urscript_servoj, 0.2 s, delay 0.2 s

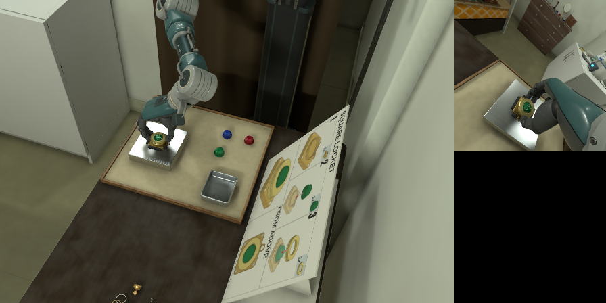R joints 33 13 -48 77 -3 -108 110, 543 -126 58, 0 -1 -100, 25 -97 1, 37, tips 15 21 124, 24 73 125, 6 71 125, -10 40 65, -21 39 59. Torso joints 773. Base. Camera 1157 337 901, -59 -25 -77, -44 90 4
servoj([0.5684, 0.2265, -0.8317, 1.3500, -0.0561, -1.8789, 1.9239])
rq_move(158)
set_thumb([0.015, 0.021, 0.124])
set_index([0.024, 0.073, 0.125])
set_middle([0.006, 0.071, 0.125])
set_ring([-0.010, 0.040, 0.065])
set_little([-0.021, 0.039, 0.059])
set_torso([0.773])
set_base([0.000, 0.000, 0.0000])

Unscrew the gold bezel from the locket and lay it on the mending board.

servoj([0.5500, 0.3638, -0.9283, 1.5086, -0.0034, -1.7079, 1.7083])
rq_move(200)
set_thumb([0.016, 0.029, 0.123])
set_index([0.024, 0.066, 0.124])
set_middle([0.006, 0.067, 0.124])
set_ring([-0.010, 0.040, 0.060])
set_little([-0.020, 0.040, 0.055])
set_base([0.000, 0.000, 0.0001])
